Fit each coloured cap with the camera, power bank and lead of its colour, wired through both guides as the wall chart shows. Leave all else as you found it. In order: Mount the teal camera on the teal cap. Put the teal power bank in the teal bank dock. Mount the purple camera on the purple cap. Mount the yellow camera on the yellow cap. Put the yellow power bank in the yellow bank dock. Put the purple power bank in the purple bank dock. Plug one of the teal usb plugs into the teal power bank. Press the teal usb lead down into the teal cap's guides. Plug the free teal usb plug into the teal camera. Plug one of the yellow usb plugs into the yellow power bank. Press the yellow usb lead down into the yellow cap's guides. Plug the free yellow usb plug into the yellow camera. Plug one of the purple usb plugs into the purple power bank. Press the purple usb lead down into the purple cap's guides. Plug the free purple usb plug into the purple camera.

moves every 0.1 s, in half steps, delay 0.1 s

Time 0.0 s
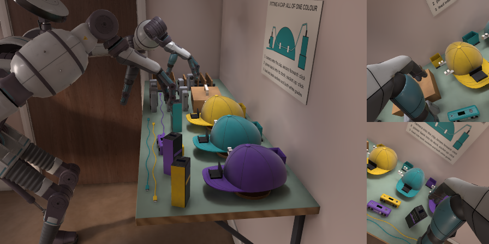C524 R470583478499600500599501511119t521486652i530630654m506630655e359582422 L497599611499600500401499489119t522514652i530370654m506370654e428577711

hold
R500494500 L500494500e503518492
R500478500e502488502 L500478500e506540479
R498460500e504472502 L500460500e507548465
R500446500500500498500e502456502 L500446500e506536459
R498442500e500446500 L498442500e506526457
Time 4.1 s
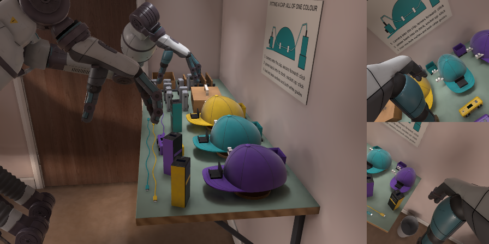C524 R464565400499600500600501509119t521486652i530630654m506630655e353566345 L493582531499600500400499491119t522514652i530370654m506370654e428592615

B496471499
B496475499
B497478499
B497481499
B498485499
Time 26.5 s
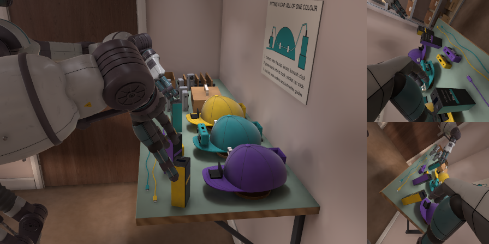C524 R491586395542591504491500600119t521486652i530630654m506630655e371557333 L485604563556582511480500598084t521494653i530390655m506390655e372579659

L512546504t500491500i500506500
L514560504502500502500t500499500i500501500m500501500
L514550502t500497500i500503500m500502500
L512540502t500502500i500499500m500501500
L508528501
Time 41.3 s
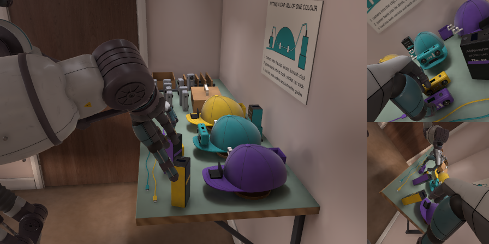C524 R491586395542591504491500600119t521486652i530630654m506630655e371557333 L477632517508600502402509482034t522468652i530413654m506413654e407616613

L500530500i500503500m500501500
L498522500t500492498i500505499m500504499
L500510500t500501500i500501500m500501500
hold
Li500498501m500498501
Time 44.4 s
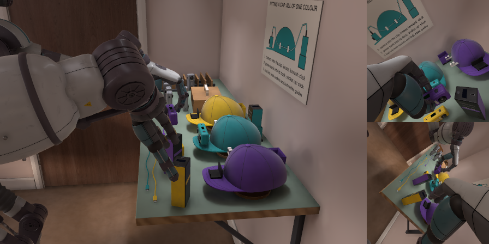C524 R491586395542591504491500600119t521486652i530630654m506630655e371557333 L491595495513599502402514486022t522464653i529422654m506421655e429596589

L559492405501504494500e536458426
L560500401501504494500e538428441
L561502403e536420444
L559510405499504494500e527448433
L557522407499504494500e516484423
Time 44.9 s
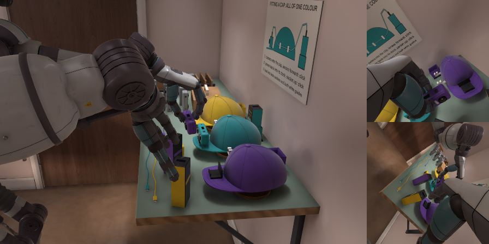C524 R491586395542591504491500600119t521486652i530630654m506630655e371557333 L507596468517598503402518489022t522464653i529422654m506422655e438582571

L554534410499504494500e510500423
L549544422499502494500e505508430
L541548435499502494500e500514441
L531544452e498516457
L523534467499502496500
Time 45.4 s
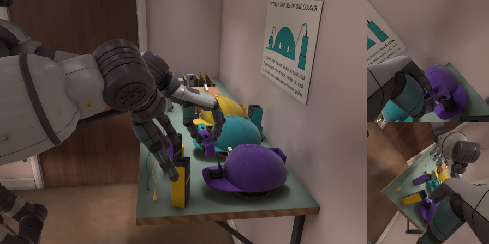C524 R491586395542591504491500600119t521486652i530630654m506630655e371556333 L517605452520598503403521490022t522464653i529422654m506422655e439583554

L513524482
hold
L500502498
hold
hold
L502520498502504500500
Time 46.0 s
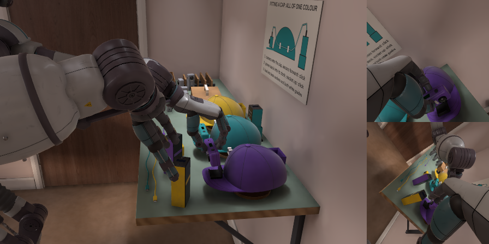C524 R491586395542591504491500600119t521486652i530630654m506630655e371557333 L519608450522598502403522491022t522464653i529422654m506422655e439584551

L506538499
L506548499504504501500
L506538499
L508526499
L510516501e500500500
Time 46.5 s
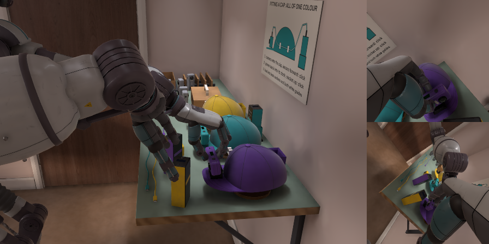C524 R491587395542591504491500600119t521486652i530630654m506630655e371557333 L520616449521598504403522494022t522464653i529422654m506422655e438589551

L510512501
L508512501
L506518501
L508520501
L508520503500500500500
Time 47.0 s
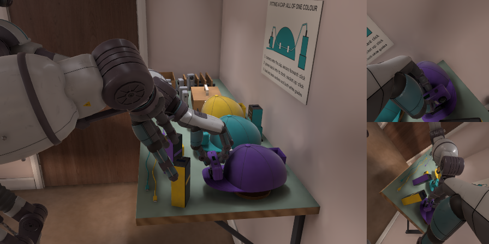C524 R490586395542591504491500600119t521486652i530630654m506630655e371557333 L521620449521598504403521494022t522464653i529422654m506422655e438589551

L506516503
hold
hold
L506514501500500500500
hold
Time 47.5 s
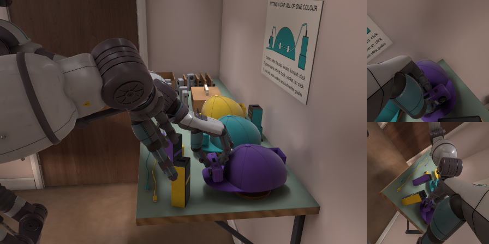C524 R490586395542591504491500600119t521486652i530630654m506630655e371557333 L521621449521598504402521494022t522464653i529421654m506422655e438590551

hold
L506524503t504462485i500525491m500514494
L506534503t505457481i500528489m500516493
L506542503i500529488
L506548503
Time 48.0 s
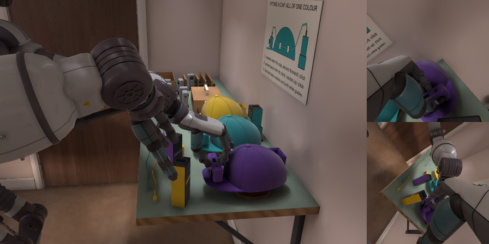C524 R490586395542590504491500600119t521486652i530630654m506630655e371557333 L521621449521598503402521494021t521462652i528420655m505420655e437591551

L506552503i501531487
L507556505
hold
hold
hold
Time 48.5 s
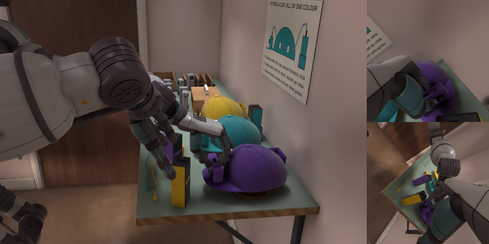C524 R489586395543590504491500600119t521486652i530630654m506630655e371557333 L521621449522597503403522494021t521460651i527418655m505419655e437591551

L506526503502500502500t503479493i502517495m501510497e499502506
L502502500500500500500t501500500i500501500m500501500e501494508
L500496500t500501500i499500500m500500499e501494506
Li499499500m500499500
Lt500499500
Lt500500499i500499500m500499500
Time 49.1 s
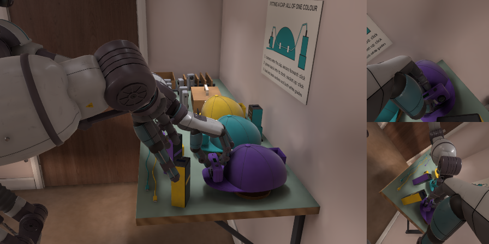C524 R491587395542591504491500600119t521486652i530630654m506630655e371557333 L521621449522597503403522494026t521462651i527416655m505417655e438590552

Lt500501499i500499499m500498499
L500486500i500499499
L500460500t500501500
L495438505
L490434517t500503502i501501500e508468515
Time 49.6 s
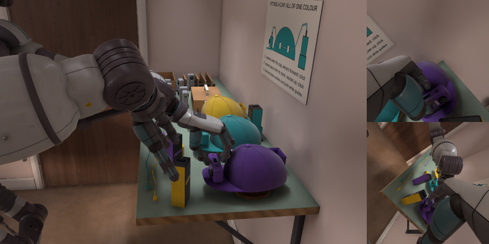C524 R491586395542591504491500600119t521486652i530630654m506630655e371557333 L521616449523597503403523494029t521463651i527414654m505414655e438587552

L483444536500498502500t500509502i502496500m501496500e506472533
L478448556500496502500t501510502i502494500m501494500e504478549
L470456575499494504500t501508501e500488563
L462460592499494506500t500505501e493496580
L456468603499494508500e488500589
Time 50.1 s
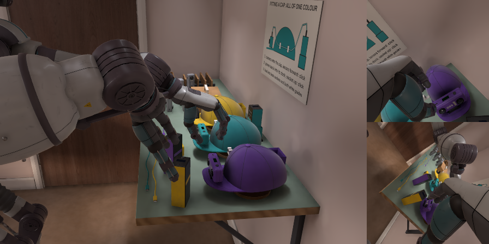C524 R491586395542591504491500600119t521486652i530630654m506630655e371557333 L514601464521598503403521491045t521474653i529409654m506409655e439583566

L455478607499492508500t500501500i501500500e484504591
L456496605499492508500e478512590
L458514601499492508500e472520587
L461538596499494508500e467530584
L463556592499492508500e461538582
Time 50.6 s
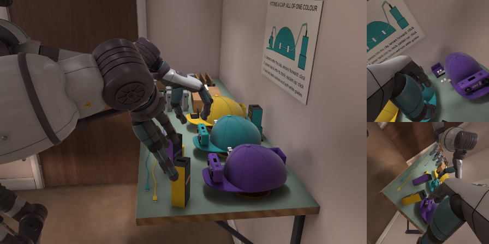C524 R491586395542591504491500600119t521486652i530630654m506630655e371557333 L505600487516599502402516485046t521475653i530409654m506408655e433587588

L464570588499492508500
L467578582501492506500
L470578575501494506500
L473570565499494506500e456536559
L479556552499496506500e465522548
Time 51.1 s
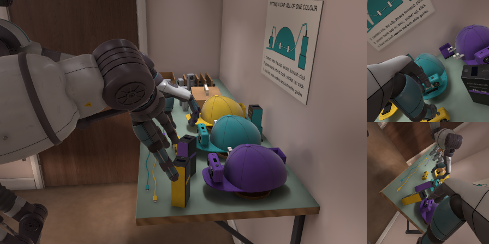C524 R491586395542591504491500600119t521486652i530630654m506630655e371557333 L496617508511599502403512480046t521475653i530409654m506408655e421598606

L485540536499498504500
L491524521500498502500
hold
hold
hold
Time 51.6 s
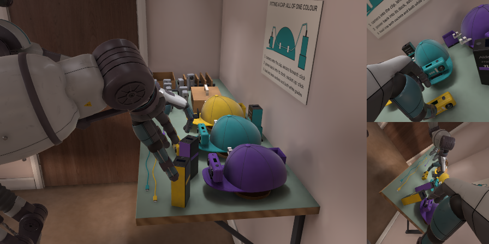C524 R491586395542591504491500600119t521486652i530630654m506630655e371557333 L493625515509600502403510478046t521475653i530409654m506408655e417600611

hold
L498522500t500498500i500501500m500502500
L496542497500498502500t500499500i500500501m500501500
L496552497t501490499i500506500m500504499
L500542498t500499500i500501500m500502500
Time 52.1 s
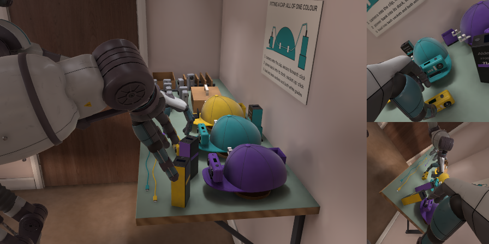C524 R491586395542591504491500600119t521486652i530630654m506630655e371557333 L493630514508600502403508477044t521474653i530409655m506410655e416604610

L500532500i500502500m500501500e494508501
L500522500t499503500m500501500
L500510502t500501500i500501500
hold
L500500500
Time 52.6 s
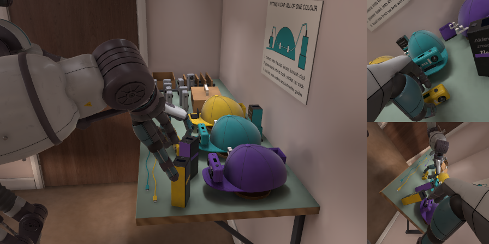C524 R491586395542591504491500600119t521486652i530630654m506630655e371557333 L492636514508600502403508477040t521472653i530412655m506412654e415605611

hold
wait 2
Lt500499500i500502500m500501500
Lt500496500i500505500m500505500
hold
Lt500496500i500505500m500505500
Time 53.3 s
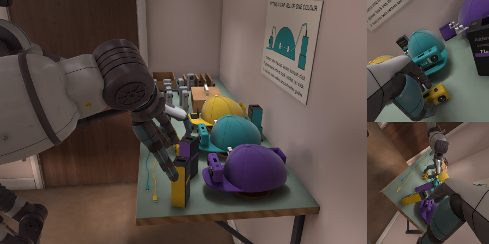C524 R491586395542591504491500600119t521486652i530630654m506630655e371557333 L493636514508600502403509477035t522470653i530415655m506415654e415605611

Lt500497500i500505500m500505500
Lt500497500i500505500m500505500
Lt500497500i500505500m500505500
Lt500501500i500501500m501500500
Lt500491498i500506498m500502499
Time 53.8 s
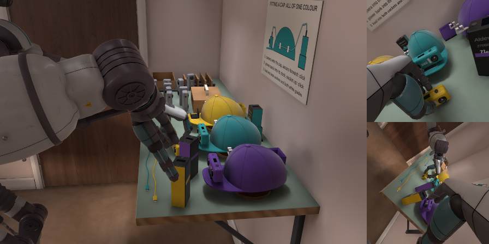C524 R491586395542591504491500600119t521486652i530630654m506630655e371557333 L493636514508600502403509477026t522467653i530421655m506421655e415605611

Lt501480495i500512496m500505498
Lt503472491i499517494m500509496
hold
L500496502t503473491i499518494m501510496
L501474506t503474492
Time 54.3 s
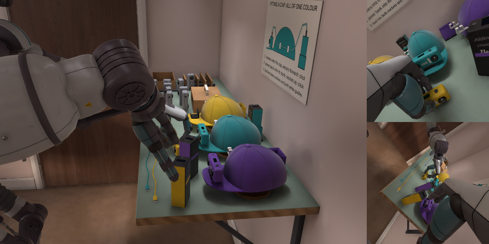C524 R491586395542591504491500600119t521486652i530630654m506630655e371557333 L493636514508600502403508477022t521464653i529422654m506421654e415605611

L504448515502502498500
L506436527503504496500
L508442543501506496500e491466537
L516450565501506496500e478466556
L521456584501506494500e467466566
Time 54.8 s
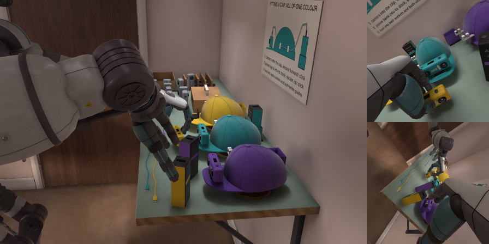C524 R491587394542591504491500600119t521486652i530630654m506630655e371557333 L494624521511599502403511480022t521465653i529422654m506422654e414598618

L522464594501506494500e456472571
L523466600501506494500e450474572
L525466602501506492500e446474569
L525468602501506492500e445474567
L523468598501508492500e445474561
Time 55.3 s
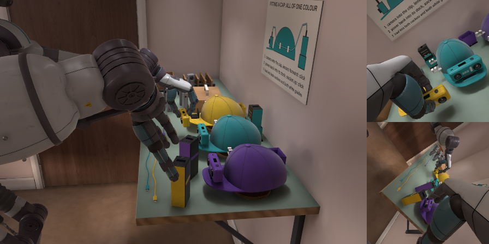C524 R491586395542591504491500600119t521486652i530630654m506630655e371556333 L501615545516599503403517485022t521465653i529422654m506422654e402591635

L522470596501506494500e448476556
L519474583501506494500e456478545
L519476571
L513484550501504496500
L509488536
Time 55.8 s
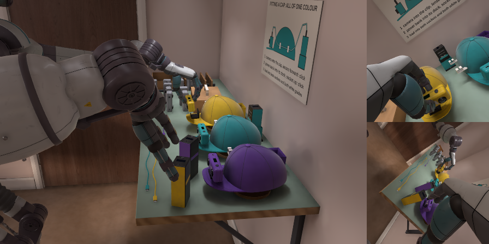C524 R491586395542591504491500600119t521486652i530630654m506630655e371557333 L506609566521598503403521490022t521465653i529422654m506422654e392586645

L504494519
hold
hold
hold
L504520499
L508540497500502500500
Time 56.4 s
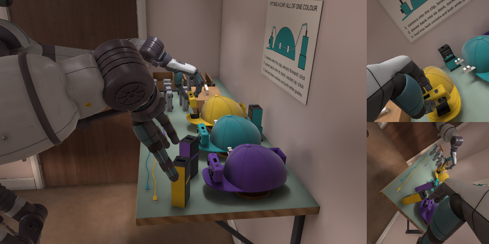C524 R491586395542591504491500600119t521486652i530630654m506630655e371557333 L507607569522598503403522491022t521465653i529422654m506422654e391586646

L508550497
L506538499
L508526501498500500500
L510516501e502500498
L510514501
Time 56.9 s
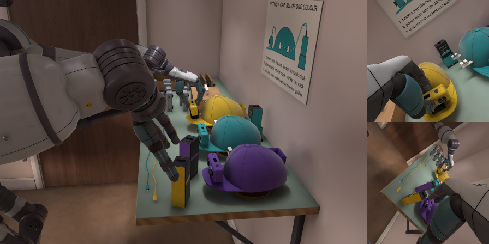C524 R491586395542591504491500600119t521486652i530630654m506630655e371557333 L509617569522598502403522492022t521465653i529422654m506422654e390590645

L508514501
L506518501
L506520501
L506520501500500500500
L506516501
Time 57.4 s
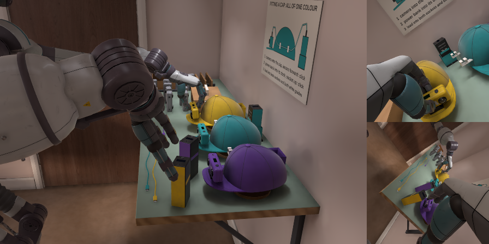C524 R490586395542591504491500600119t521486652i530630654m506630655e371557333 L510620569521598501403521491022t521465653i529423654m506422654e390591645

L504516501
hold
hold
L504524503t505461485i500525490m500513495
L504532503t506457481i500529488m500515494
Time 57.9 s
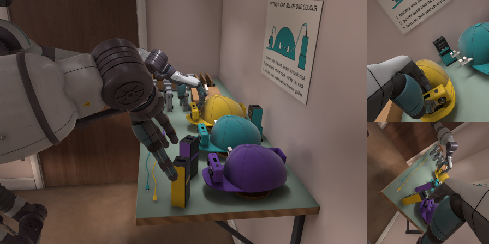C524 R490586395542591504491500600119t521486652i530630654m506630655e371557333 L510621569521598501403521492022t521465653i529423654m506422654e390591645

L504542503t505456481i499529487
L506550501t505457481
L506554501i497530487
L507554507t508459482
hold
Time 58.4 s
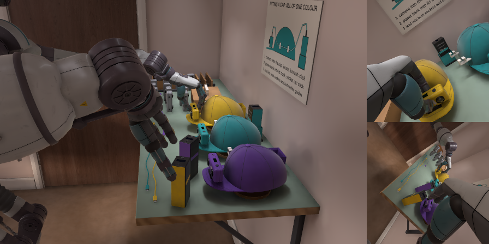C524 R489586394542590504491499600119t521486652i530630654m506630655e371557333 L510622568522597501403522492021t518461651i524420654m505420655e390593645

hold
L504526503t504479494i503517495m501509497
L502502498500500500500t499500500i499500500m500501500e497496504
L501496496t500501500i499500500m500501500e499490504
Li499500500m500500499e497496504
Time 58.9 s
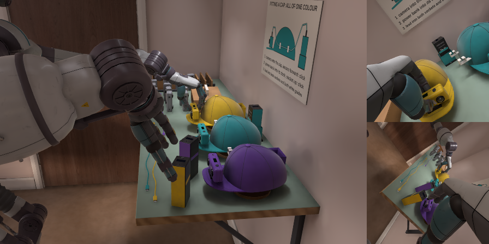C524 R491587395542591504491500600119t521486652i530630654m506630655e371557333 L510621568522598501403522492024t518463651i524419655m505419655e390592645

Lt500499499i500500499m500499499
Lt500500499i500499499m500499499
L500498500t500502500i499498500m500498500
L500486500i499499500m500498500
L500460500i499499500
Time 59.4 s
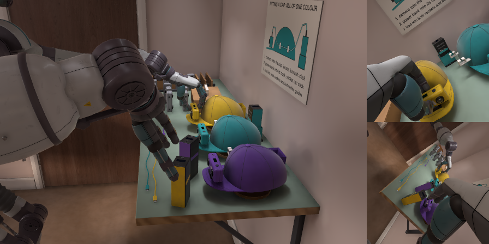C524 R491586395542591504491500600119t521486652i530630654m506630655e371557333 L510621568522597501403522492028t518465651i523416654m505416655e390591645

L499440496500502498500t502501501i502500500
L496436485502506498500t503502502i503500500m501500500
L494440471504512499500t503506501i505496500m501496499
L494444455506518497500t502510501i504493500m501493499e521474493
L490452438509526495500t501512500i504490500m500490499e524474489
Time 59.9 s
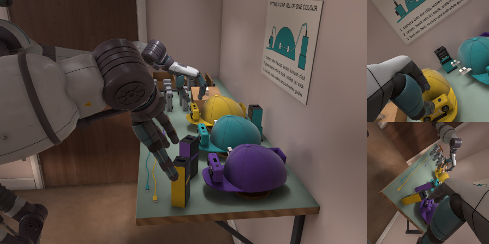C524 R490586395542591504491500600119t521486652i530630654m506630655e371557333 L509607564524597501403524498035t520469653i527414654m506413654e394586644

L488456424513532494500t501512500i502489500m500489500e526480485
L485460415513536492500t500512500i501489500m500489500e529486480
L486468411513536492500t500512500i500489500m500489500e531488478
L486474409513536492500t500512500i500489500m500489500e534488474
L486482407513536494500t500509500i500491500m500492500e534490474
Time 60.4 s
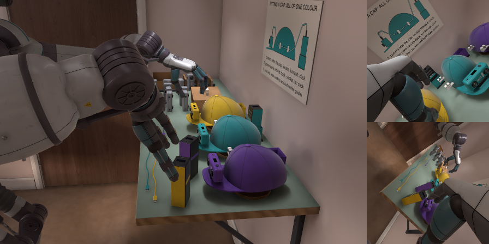C524 R491586395542591504491500600119t521486652i530630654m506630655e371557333 L506597544531595504408529528070t521487653i529397655m506396654e401582639

L486488405513536494500e534492470
L485496403513538494500e535496468
L485498403511538491500e535498464
L484502405511536491500e535498464
L485502403513536492500e538496461
